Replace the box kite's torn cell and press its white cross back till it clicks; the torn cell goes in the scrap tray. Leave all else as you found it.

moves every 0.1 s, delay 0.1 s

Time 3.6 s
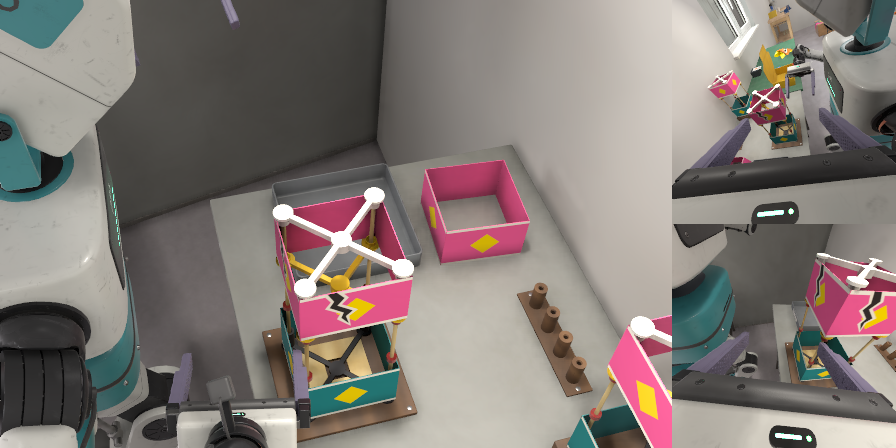C550 R472736391494549587600502505128e425744295 L453674471538549421407520468128e402708549

hold
B495500494
B484500479
B470501462
R498499498 L498499498 B460502450
B456502446
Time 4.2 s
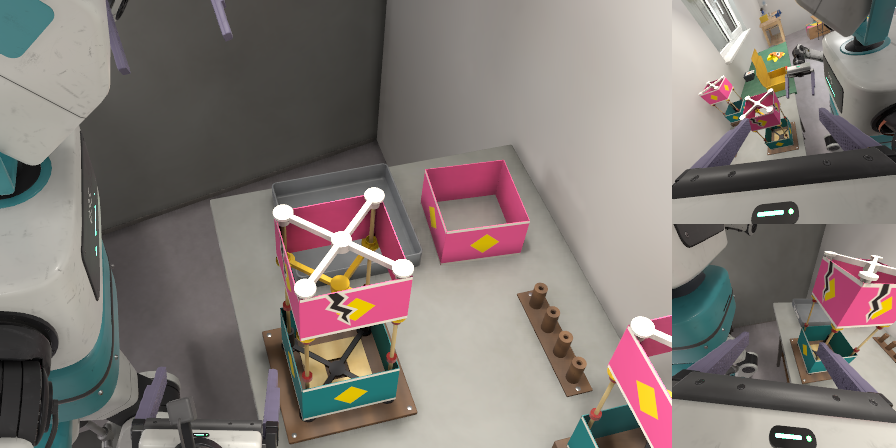C550 R459736381503549587600502495128e402744291 L447674463529549418405520478128e405708545

B461502451
B472501464
B487500482
R502501501 L502501501
R502501501 L502501501
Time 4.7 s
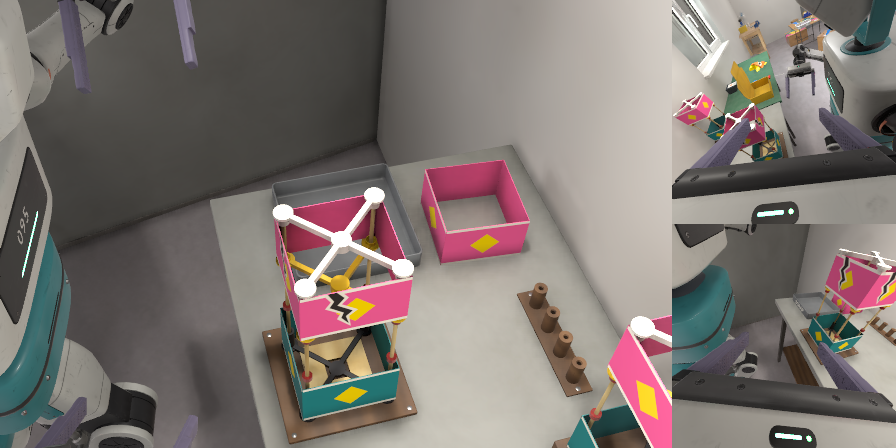C550 R442736371513549586599502484128e375744288 L440674454520549415403520488128e407708541

hold
hold
hold
hold
R500499500 L500499500
R500493500e500493500 L500493500e500493500
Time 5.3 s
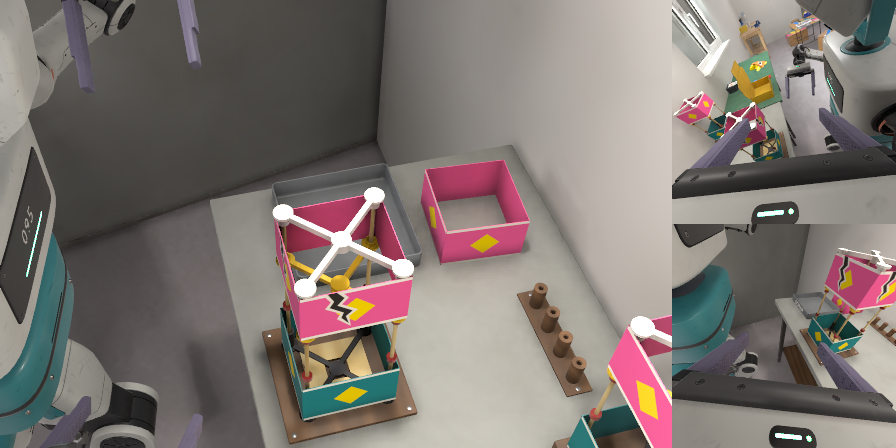C550 R443736372513549586599502484128e376744288 L441674455520549415403520488128e407708541

R500485500e500484500 L500485500e500485500
R500478500e501479499 L500478500e500478500
R500475500e503478498 L500475500e501474501
R500477500e502479499 L500476500e500476500
R500479500e500480500 L500479500e500479500
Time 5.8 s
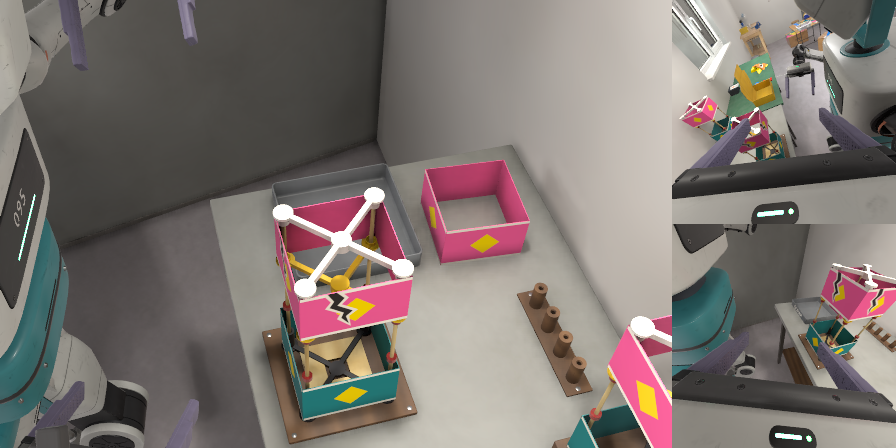C550 R443725372513549586599502484128e378733287 L440662455520549415403520488128e408696541

R500482500e498481501 L500482500e500483500
R500488500e495484503 L500488500e499489499
hold
hold
hold
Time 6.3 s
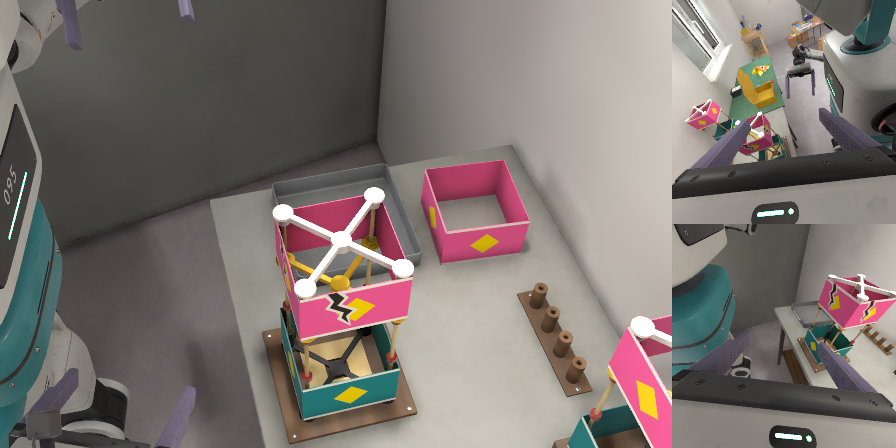C550 R443720372513549586599502484128e376727288 L440657455520549415403520488128e407691541

hold
hold
R510496508496498500460 L513507496501499501460
R519492516493496499460 L526513493502499502460
R521493514493497499460 L527513494502499502460
R516494511494498500500e535462480 L520510495501499502500
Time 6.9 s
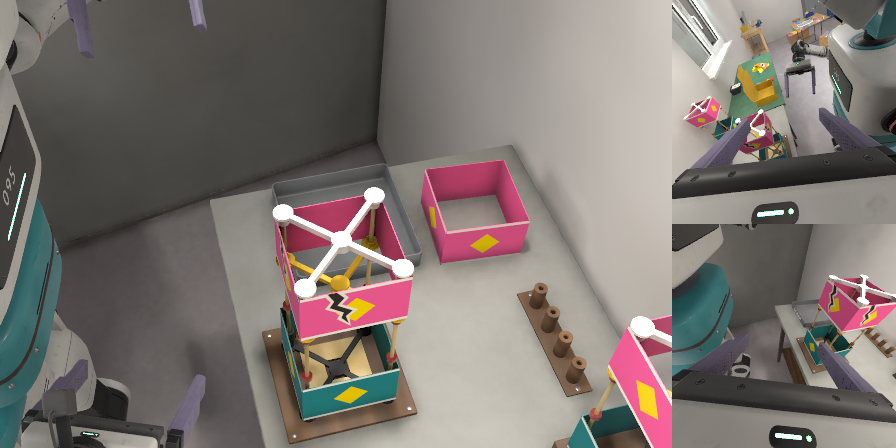C550 R447718375510554584599501487128e387720282 L446660453520550416403519488128e409691540

R512493511495498499460e530457483 L516508495501498501460
R513494510496498499463e526458487 L517508495502498501460
R515495509496499500500e528474496 L518508496502499501460
R516494510495499500500e537498508 L519509495501499501460
R518492513494498499500 L522511494501498502468
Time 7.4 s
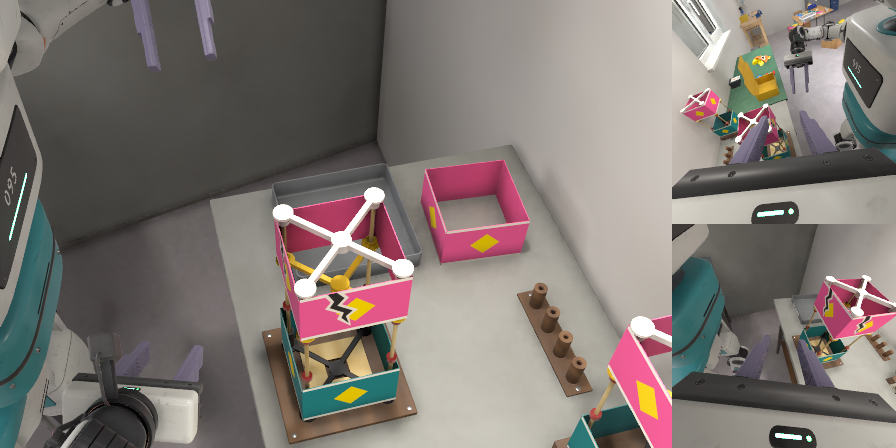C550 R454715381507562578600500491051e405700275 L456665450520554418402516486048e415691538

R520491515493497499500 L525513494502498502500
R521491516492496499500 L528514493502498502500
R527489519490496499500 L534517491503498502500
R533486524487495499500 L542521489503498503500
R537484527486494498500 L547523488503497504500
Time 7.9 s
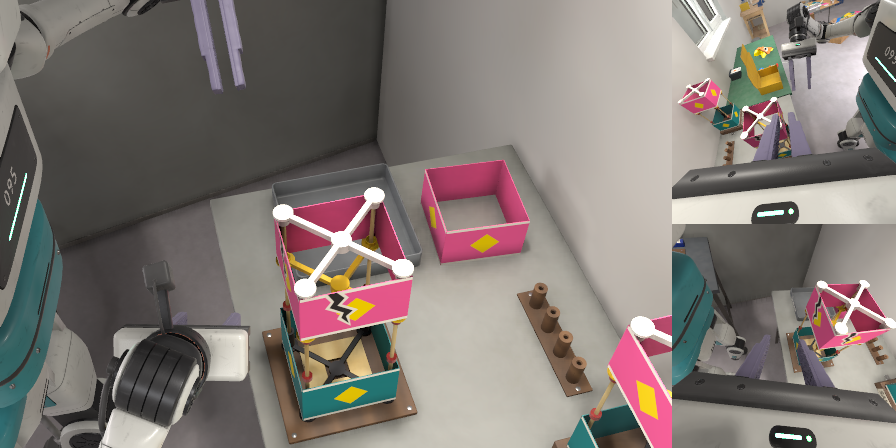C550 R466710390503573568600498498051e434704290 L471673446520558421402513484016e424693532

R538484527486494498500 L548524488504497504500
R537484526486494498500 L547524487504497503500
R537483527487494498500e531454548 L547524487504496503500
R537484527487494498500e522445544 L547524487504496503500e512500487
R537486525486494498500e515444549 L546525486504496503500e523496474
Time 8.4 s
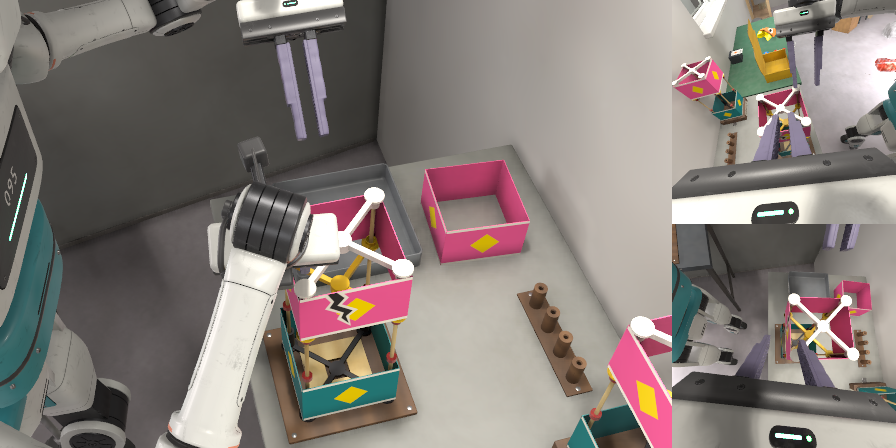C550 R488701406497590543599498513051e463679325 L500688438519565427402505480016e441693518

R534493524486494498500e508452552 L543527484504497504500e524501468
R530502521486494497500 L538529480504497504500
R521510515488495497500 L527526481503497503500
R510516510492496498500e499491525 L516520484502497501500
R505513505496498499500e498495509 L508512490501498500500
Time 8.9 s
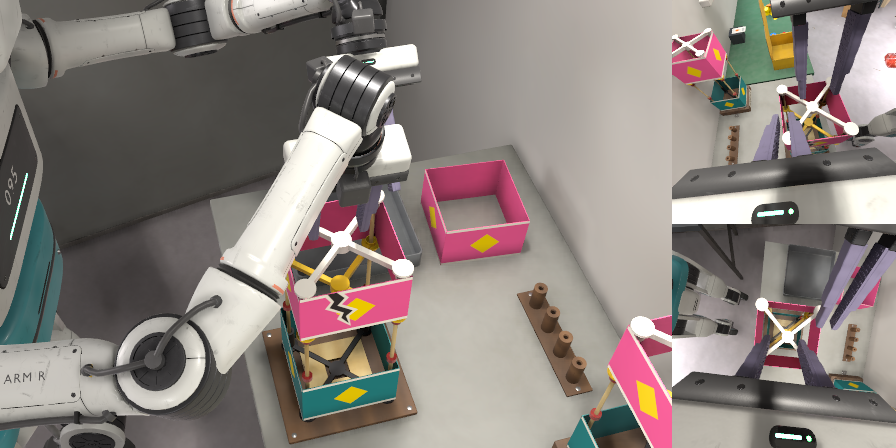C550 R503700416495598519597500523051e465663348 L518701430517571432403500476016e450693505

R502505501e499497501
L500500499
hold
hold
hold
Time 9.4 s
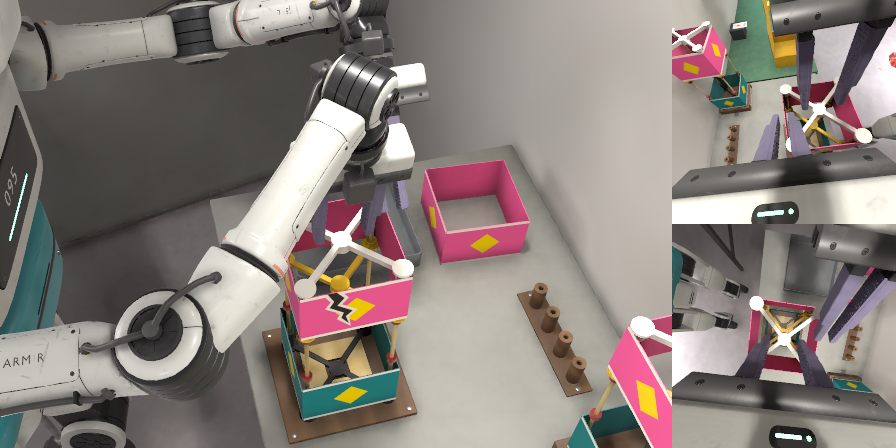C550 R504703417496599515597500525051e465662350 L520704427518572433403500474016e451693503

hold
hold
R500510502 L502508492
R500520503500499500500 L504516484
R500522502 L505522480
R500517502 L505522480
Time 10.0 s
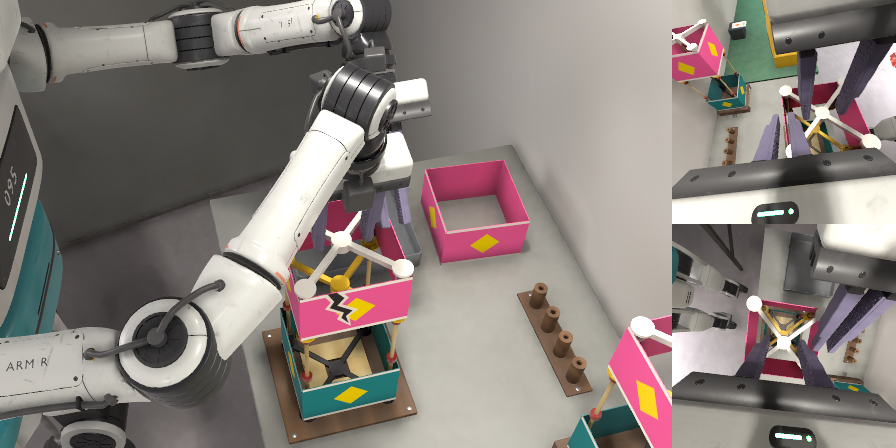C550 R504710418496599515597500526051e465665349 L521710421518572433403500475016e452696500

R499514502 L504518482
R499511502 L504515486
R500507501 L503512488
L502509491
L501505495
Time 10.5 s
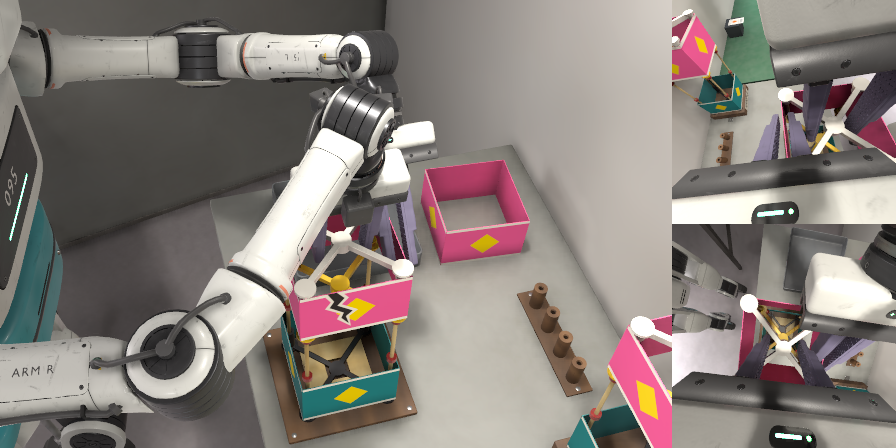C550 R504715419496599515597500526051e466668349 L523718414518572433403500475016e453699496

hold
hold
R500500500500500500460 L500500501500500500484
R500500500500500500460
R500500500500500500460
R500500500500500500460
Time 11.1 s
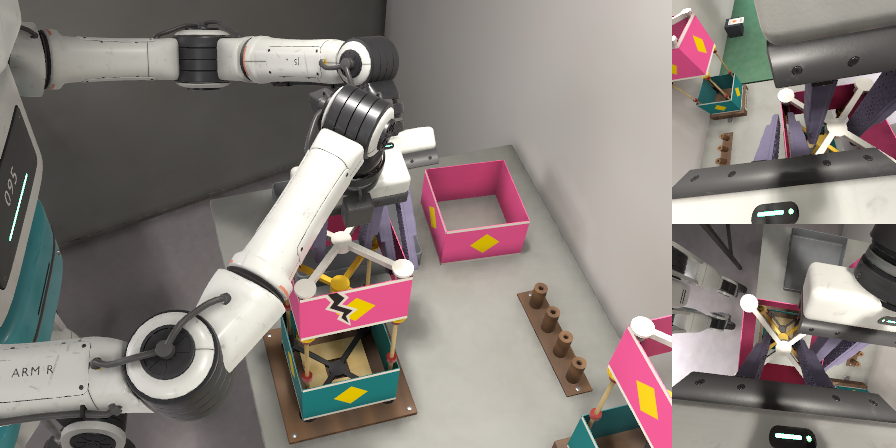C550 R504715419496599515597500526036e466668349 L523719413518572433403500474001e453700496

hold
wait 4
R500499501 L500503499
L500506498
R500497500 L501508497
R500496500 L501510497
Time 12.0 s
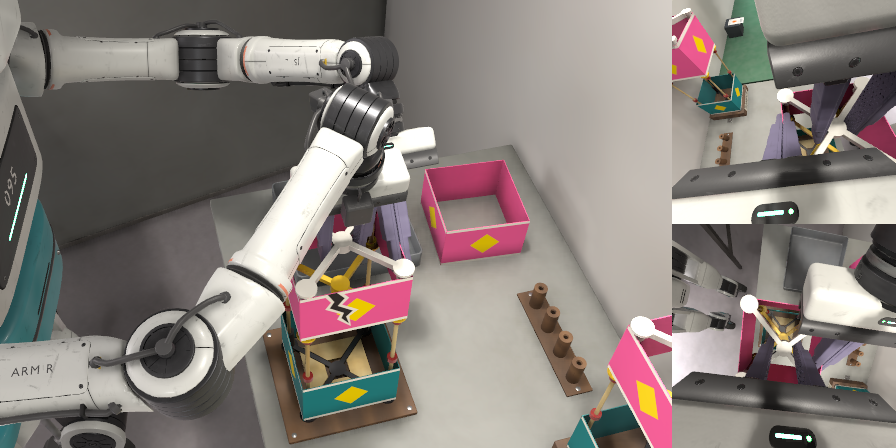C550 R503715419496599515597500526035e466668349 L523719413518572433403500475000e453699495

R500493501 L501511497
R500491501 L501513497
R499489502
R499487502 L500515497
R499492502
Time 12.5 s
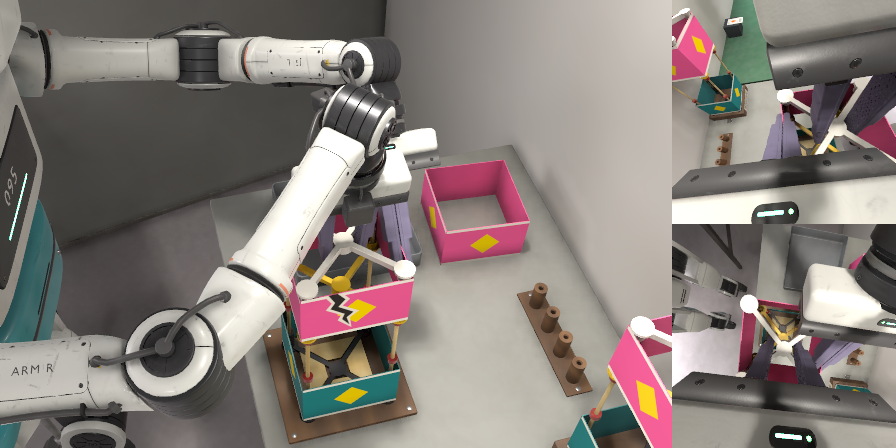C550 R504713419496599515597500525035e466667349 L524719413517572433403500475000e453699495

R501499501
hold
hold
hold
R501496500 L501510500
R499491500 L501506501
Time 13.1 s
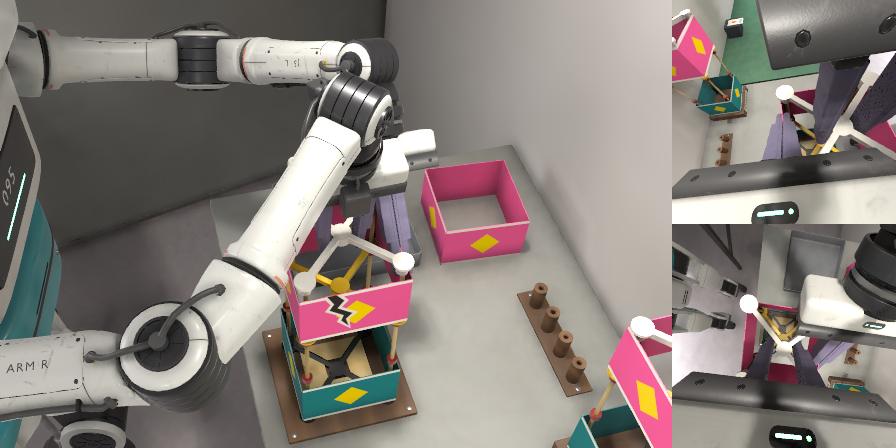C550 R503711419496599515597500526035e465666350 L523719412518572433403500475000e453699495

R488493496 L500503503
R477497489 L499500503
R480497475 L500498501
R489495462 L500497500
R504495456e494496464 L500496500
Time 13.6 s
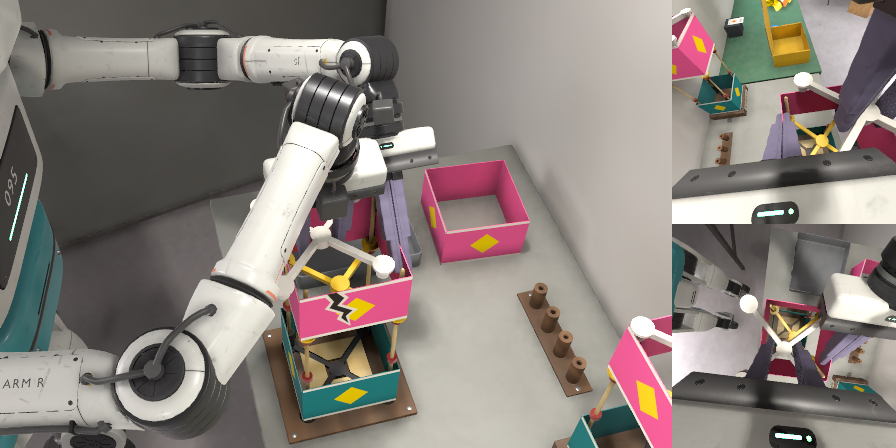C550 R496708411497599515597499526035e465666336 L523718413518572433403500475000e453699496

R517496455e492492469 L500496500
R524495455 L500496500
R525496454 L500497500
R524495455 L500497500
R524495455 L500494500
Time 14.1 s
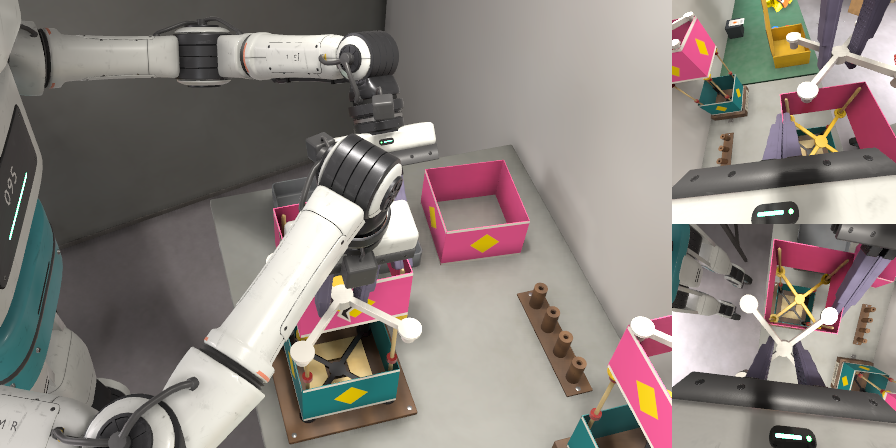C550 R506705386495599516597500526035e461664323 L523716413518572433403500475000e453698496

R524495456 L500483500
R522496459 L500471500
R517497467 L500463500
R512498477 L500457500
R507499488 L500455501
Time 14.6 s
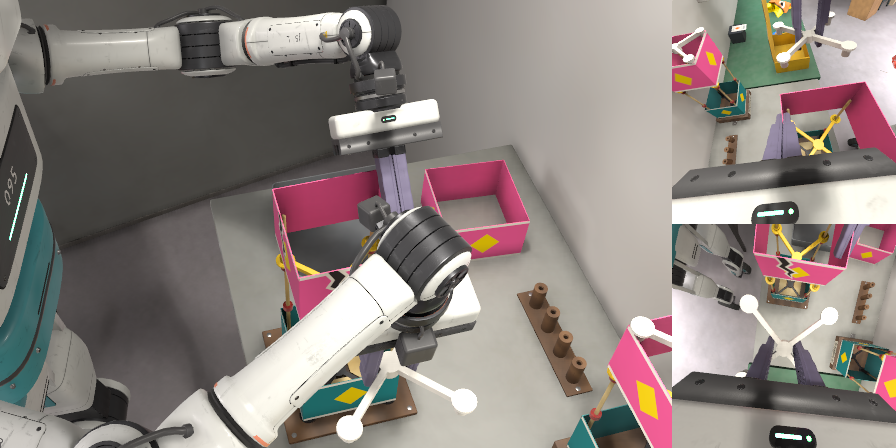C550 R516703366495599516597500526035e459663319 L523705413518572433403500474000e455692494

L500457504
L501464517500496500500
L502474532500492500500
L502486545500489500500
L502495551500488500500e486507530
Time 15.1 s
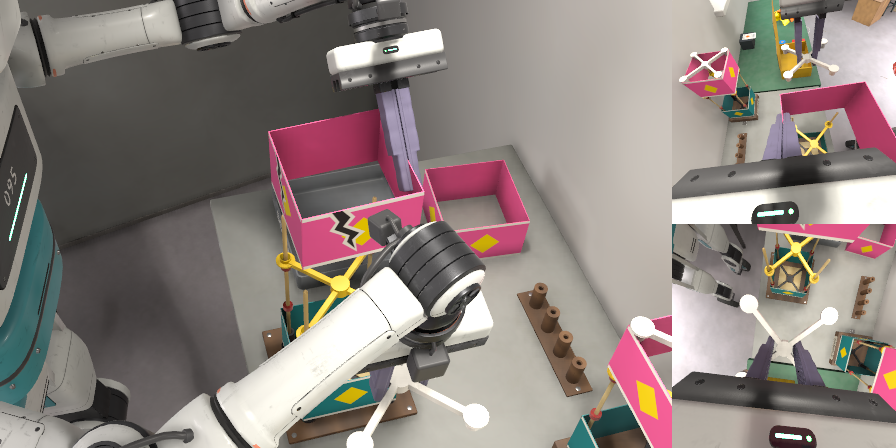C550 R518703363496599515597500526035e459662319 L524683423523572435406500467000e455679499

L502500554500488500500
L502501553500488500500
L502503553500487501500
L501506553500487501500
L500511552500486500500
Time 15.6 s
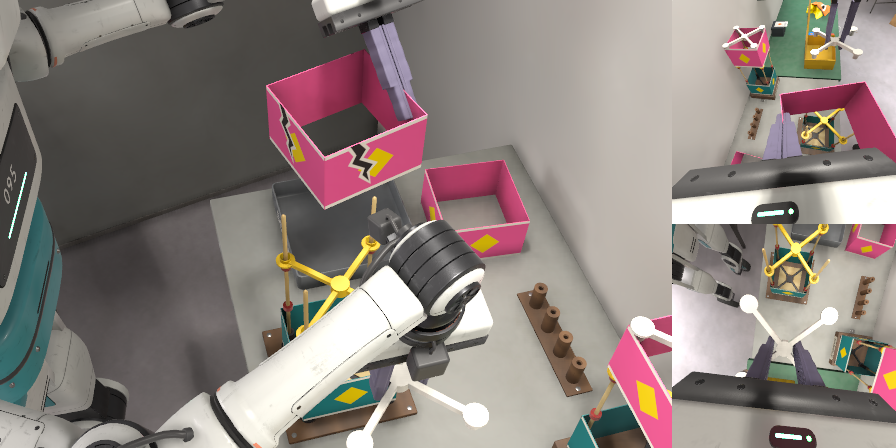C550 R518703363496599515597500526035e459662319 L525683453538572442417500445000e445683516

L499518551500486500500
L498525547500485500500
L498530544500484501500
L497535539500484501500
L496539535500484500500
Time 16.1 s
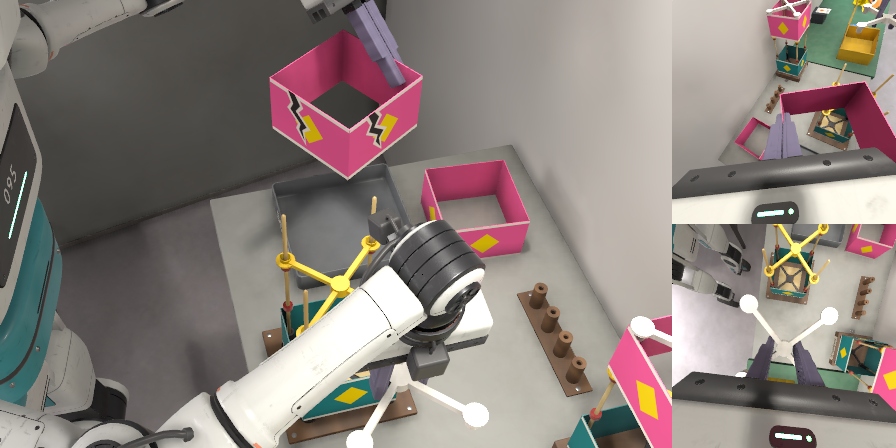C550 R518703363496599515597500526035e459662319 L524694477552572454434500425000e431689528

L495544530501484500500
L495546526501485500500
L495548522500486500500
L494548521500486501500
L493548520500486501500
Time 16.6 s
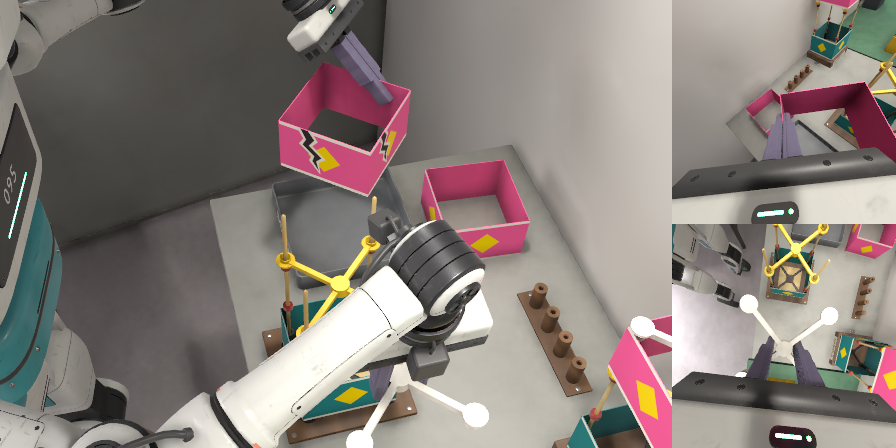C550 R518703363496599515597500526035e459662319 L521721494564572473461500408000e410697538

L493549519500486500500
L493550518500485500500
L492549518500485500500
L492548515500486500500
L492546512500487500500
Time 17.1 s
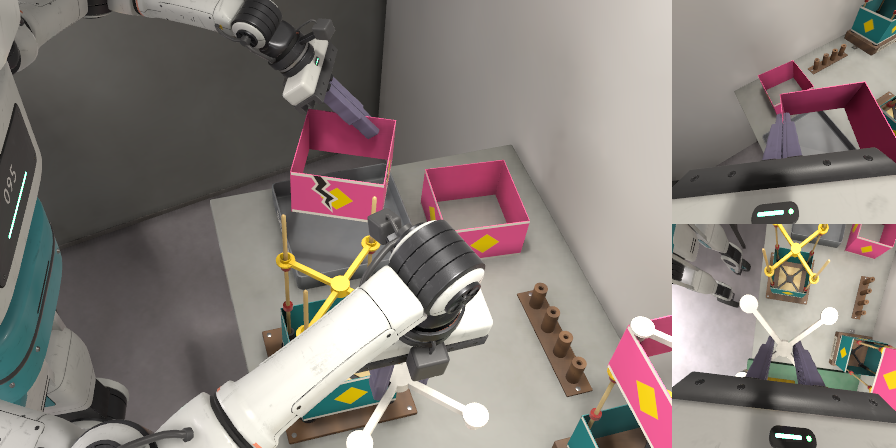C550 R518703363496599515597500526035e459662319 L517748505569572492488500401000e401701540

L494538507500489500500
L495527504500492500500
L497514502
hold
hold
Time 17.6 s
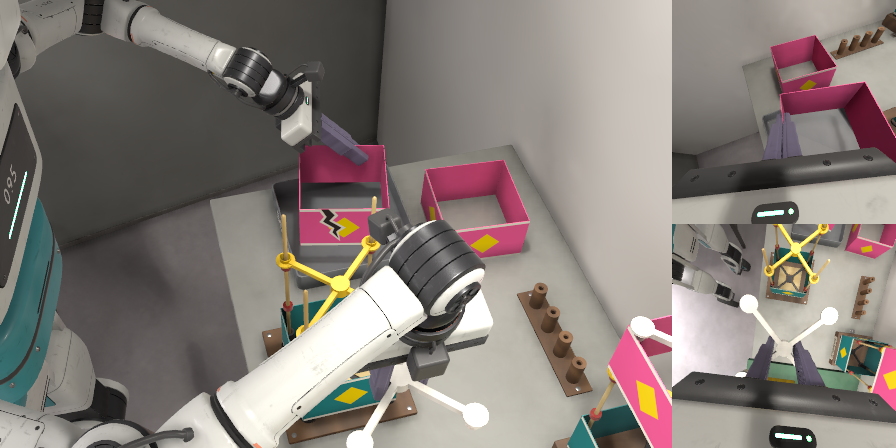C550 R518703363496599515597500526035e459662319 L515763507570572501502500400000e400707538

hold
hold
L500512500
L500523500
L500525500
L500520501
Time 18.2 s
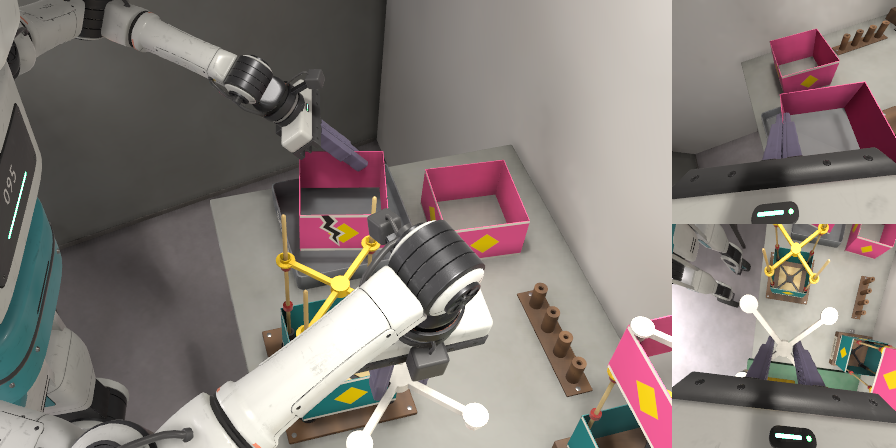C550 R518703363496599515597500526035e459662319 L515770507569572501502500400000e400710536

L500516500
L500512500500499500528
L499507500
hold
L500501500
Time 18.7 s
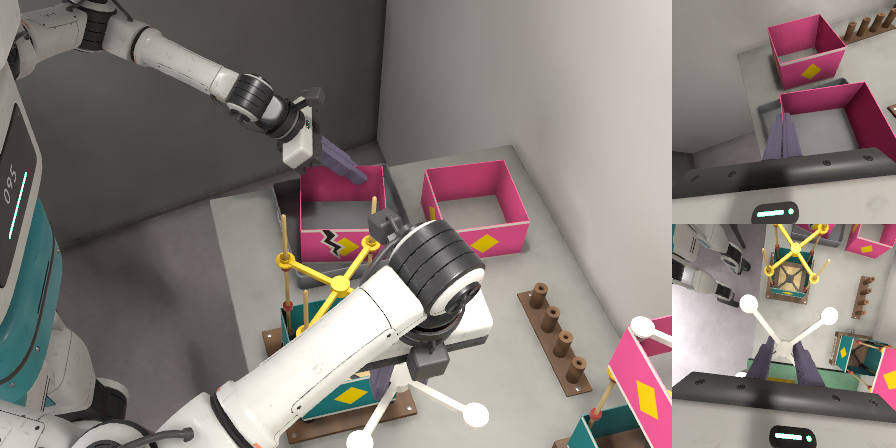C550 R518703363496599515597500526035e459662319 L515776508570572502503500400000e400713535

hold
hold
hold
hold
hold
L500486500
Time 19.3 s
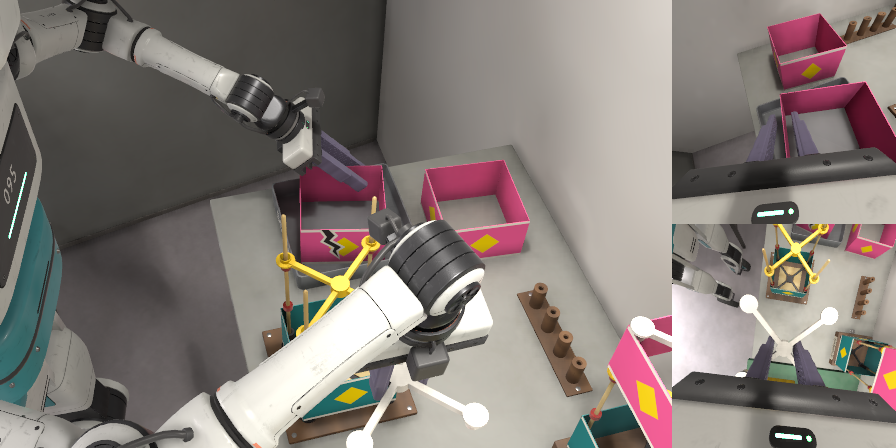C550 R518703363496599515597500526035e459662319 L515777508569572502503500400028e400713535

L500471500
L502462500
L507461500
L521467501500499500500
L536477501500497500500
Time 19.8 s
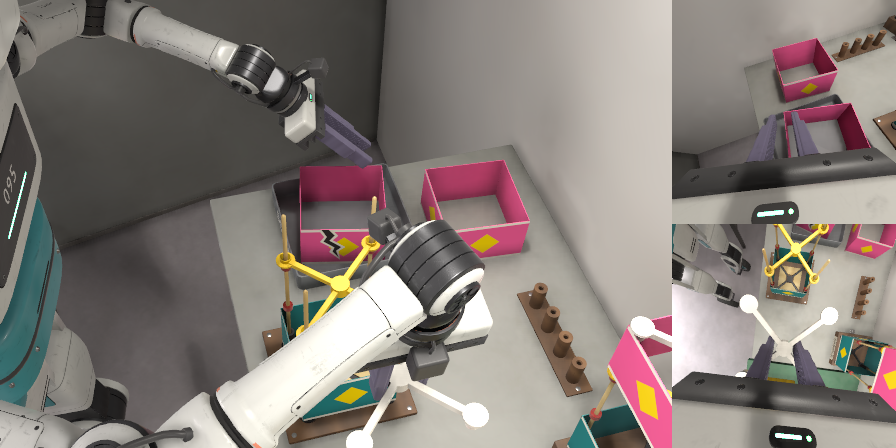C550 R518703363496599515597500526035e459662319 L519758508570572502504500400028e404708537

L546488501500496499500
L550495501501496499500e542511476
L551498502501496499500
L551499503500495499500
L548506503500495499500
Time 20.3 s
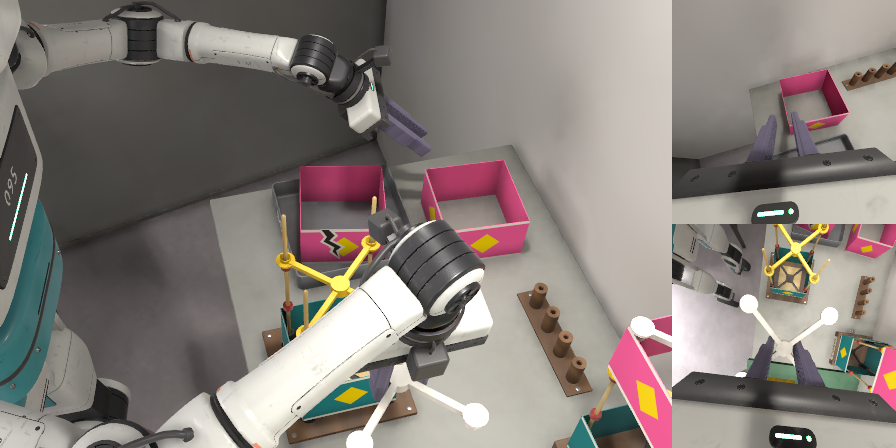C550 R518703363496599515597500526035e459663319 L543755508570572507510500401028e422713526

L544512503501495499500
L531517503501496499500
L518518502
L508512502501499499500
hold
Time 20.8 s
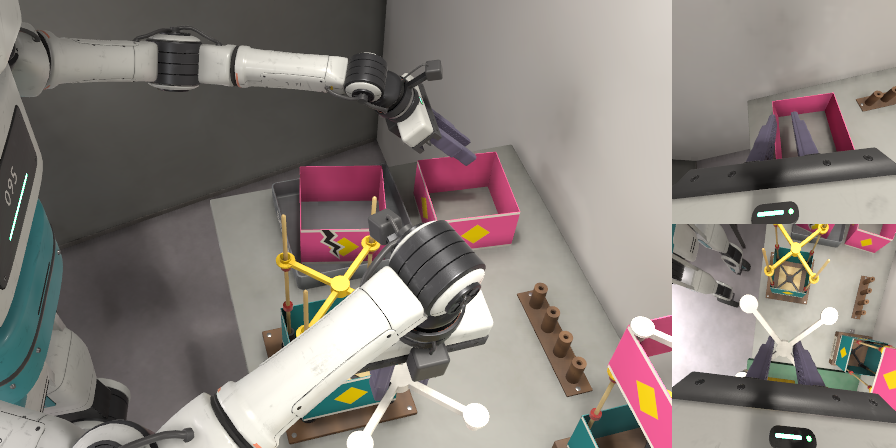C550 R518703363496599515597500526035e459663319 L561762510569571512517500401028e439713509

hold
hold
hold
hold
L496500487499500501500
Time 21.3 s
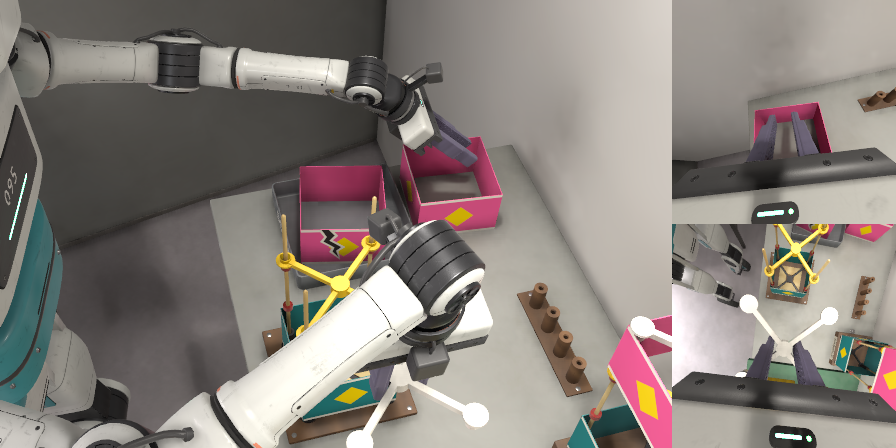C550 R518703363496599515597500526035e459663319 L561762510570571512517501401028e439713509

L493500472499500502500
L490501461499500504500
L489501457499501505500
L491501464499501504500
L493501474499501503500
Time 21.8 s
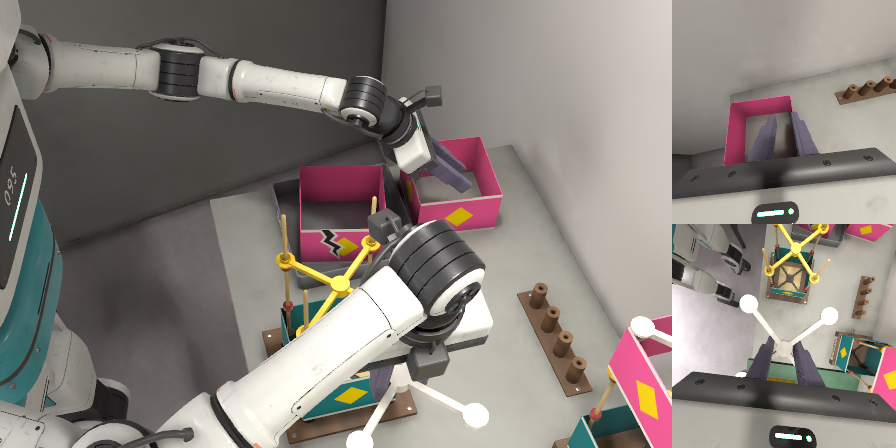C550 R518703363496599515597500526035e459663319 L556762491565575510516500401028e440715506

L496501487
L499500496500500501500
hold
hold
hold
L501513504
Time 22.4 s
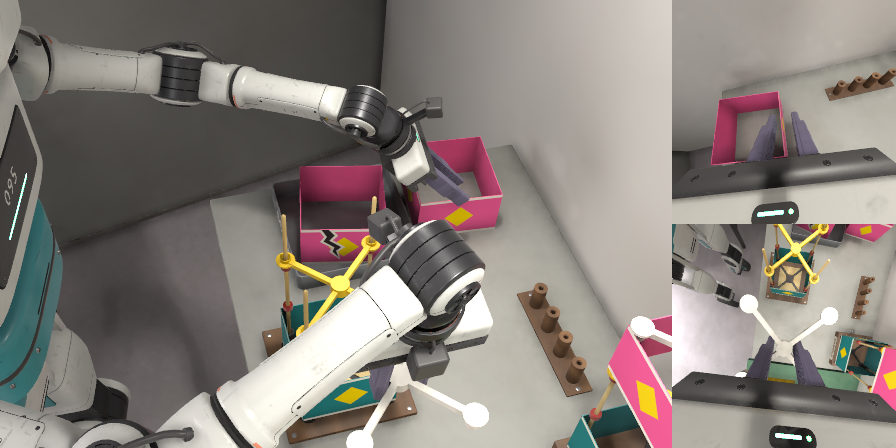C550 R518703363496599515597500526035e459663319 L555762487564576510516500401028e441715505

L502525508
R500500500 L504530506
L507526503500501500500
L507520501
L505514500
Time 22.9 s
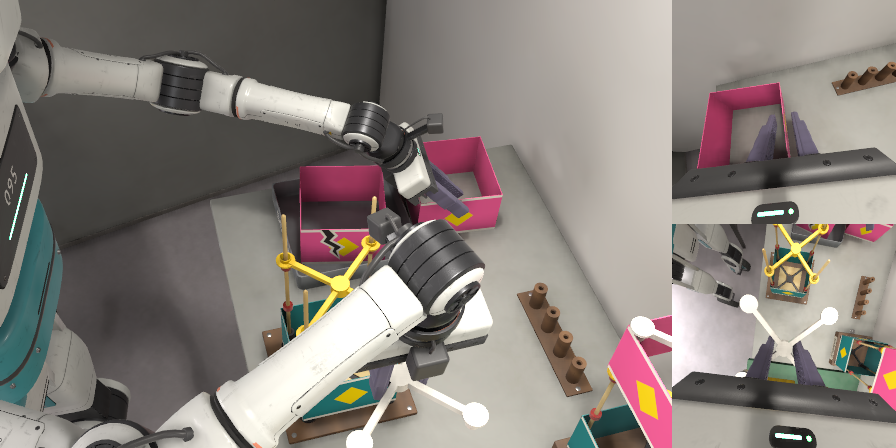C550 R518703363496599515597500526035e459663319 L557774489564577509515500401028e441718502

L502508500
hold
L500500501
L500499501500500500472
hold
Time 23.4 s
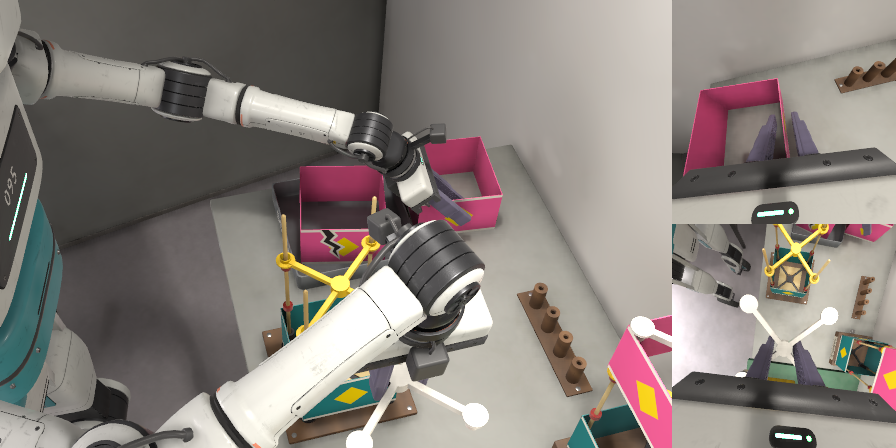C550 R518703363496599515597500526035e459663319 L558778490564577509515500401028e442718499

L500500500
hold
hold
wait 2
L500500500500500500500
hold
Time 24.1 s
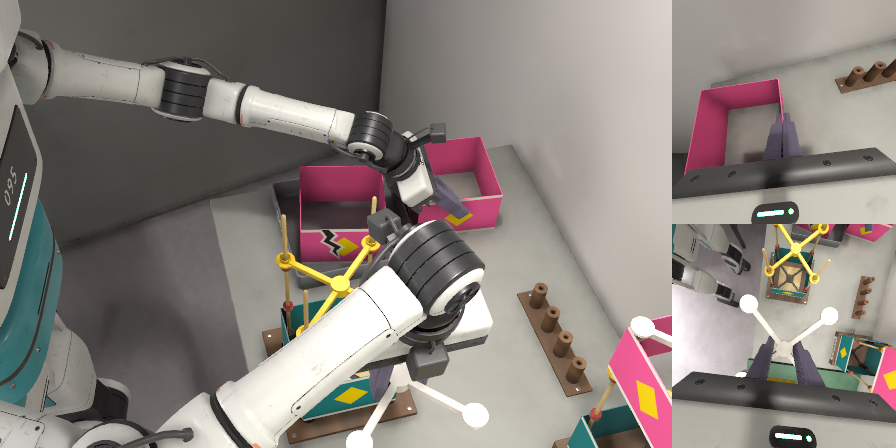C550 R518703363496599515597500526035e459663319 L558778490564577510515500401000e442718499

hold
L500486499
L499472498
L496463496500502500500
L492461492500506500500
L487457486500510500500
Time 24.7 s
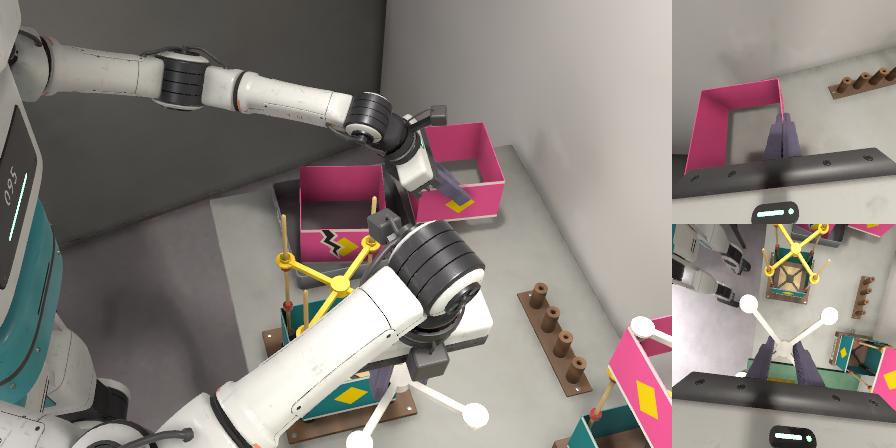C550 R518703363496599515597500526035e459663319 L556763488564576507511500401000e441715505

L483455482500513500500
L481453480500514501500
L480453480500514501500
L480453480500515500500
L480453480500515500500
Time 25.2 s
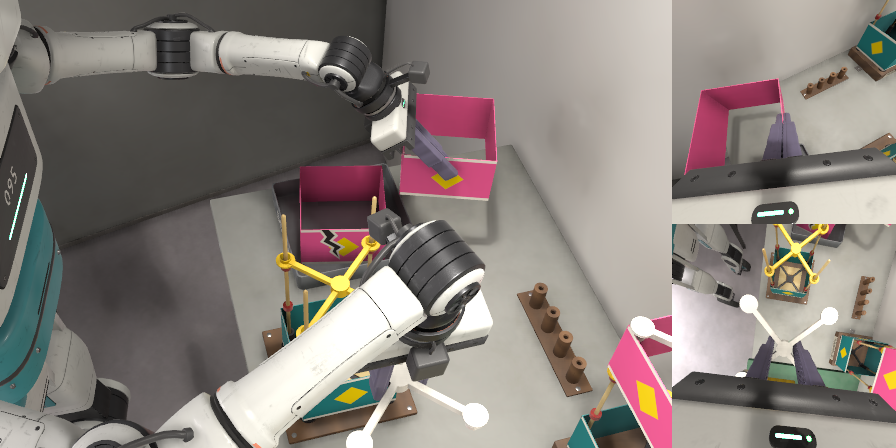C550 R518703363496599515597500526035e459663319 L547740478564576493488500401000e439709513

L481452481500515501500
L481452481499515501500
L480452481499515500500
L479453481500515500500
L477455479500516501500
